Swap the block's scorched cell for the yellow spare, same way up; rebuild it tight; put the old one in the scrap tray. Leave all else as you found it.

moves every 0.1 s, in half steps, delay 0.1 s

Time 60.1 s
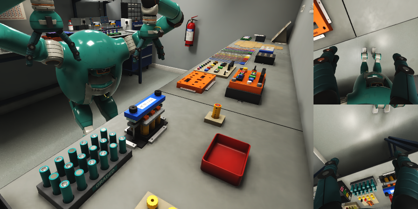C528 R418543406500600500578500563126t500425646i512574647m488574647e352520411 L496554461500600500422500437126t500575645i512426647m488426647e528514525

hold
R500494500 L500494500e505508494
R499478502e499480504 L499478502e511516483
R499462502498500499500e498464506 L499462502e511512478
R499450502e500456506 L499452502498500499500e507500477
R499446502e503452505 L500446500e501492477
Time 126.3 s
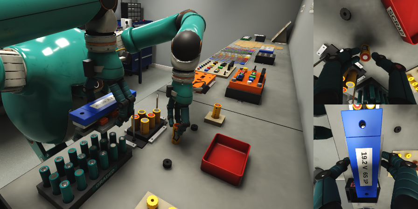C528 R475556343500600500587500450070t500455645i512542646m488542647e423515292 L522579365500600500525500403029t500524646i512478646m488477646e532514438

L500482500
L502472501m500499500
L505458507
L512450513
L535462530
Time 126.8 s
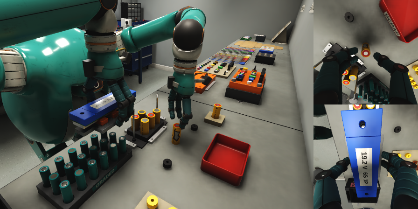C528 R475556343500600500587500450070t500455645i512542646m488542647e423515292 L522572366500600500524500403036t500527646i512474646m488474646e531511439

L559482551
L578496566e518502568
L587500574e517504572
L588500575e514508570
L588502575e511512567
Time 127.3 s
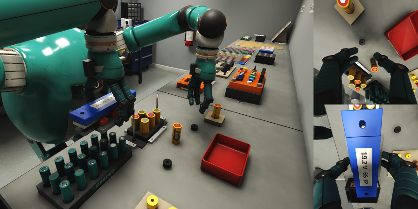C528 R475556343500600500587500450070t500455645i512542646m488542647e423515292 L541568381500600500524500403036t500527646i512474646m488474646e535510453

L582510573e509514557
L578512566
L556514548
L535514530
L515508513
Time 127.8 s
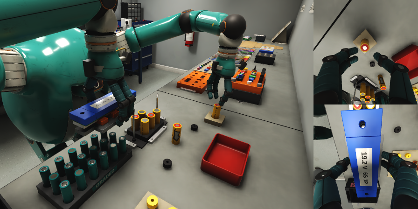C528 R475556343500600500587500450070t500455645i512542646m488542647e423515292 L560571398499600500524500403036t500527646i512474646m488474646e537514468

hold
L500500500
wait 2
L498502499
L500506497
L501508498
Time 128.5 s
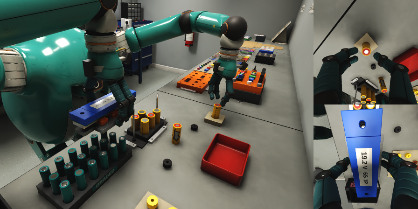C528 R475556343500600500587500450070t500455645i512542646m488542647e423515292 L561572399500600500524500403036t500527646i512474646m488474646e537515469

L501510498
L501510498
L500510500
L500510500
L500510500
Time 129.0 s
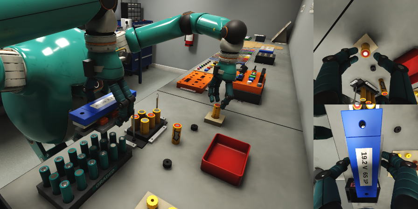C528 R475556343500600500587500450070t500455645i512542646m488542647e423515292 L561575398500600500524500403036t500527646i512474646m488474646e538516469

L500510500
L500510500
L500510500
L499510502
L499508502
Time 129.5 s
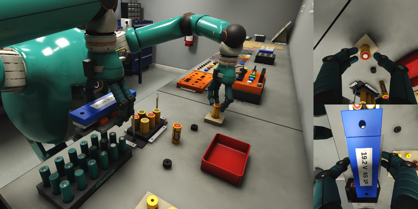C528 R475556343500600500587500450070t500455645i512542646m488542647e423515292 L562577398500600500525500403036t500527646i512474646m488474646e538517469

L500502500
hold
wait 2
Lt500494500i500504501m500505500
hold
Li500504500
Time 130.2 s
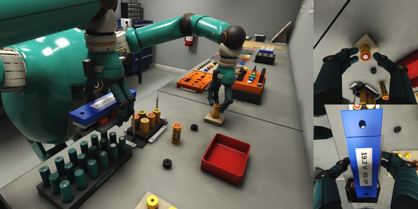C528 R475556343500600500587500450070t500455645i512542646m488542647e423515292 L561578398500600500525500403032t500525646i512476647m488476646e538517469

Lt500494500i500505500m500505500
Lt500495500i500506500m500505500
Lt500494500m500505500
Lt500499500i500505500m500502500
Lt500498499i500501499
